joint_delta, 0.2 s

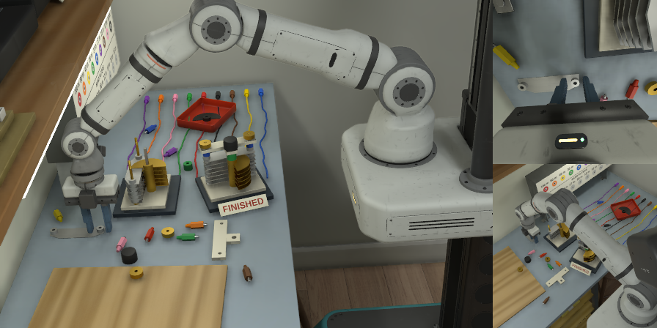R joints -3 61 72 0 47 -84, 724 38 15, 0 1 -100, -100 5 0, 30. Torso joints 490. Base. Camera 374 1312 924, 1 -85 -52, -100 3 -6

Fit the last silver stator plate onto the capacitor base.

R500499500500501500493
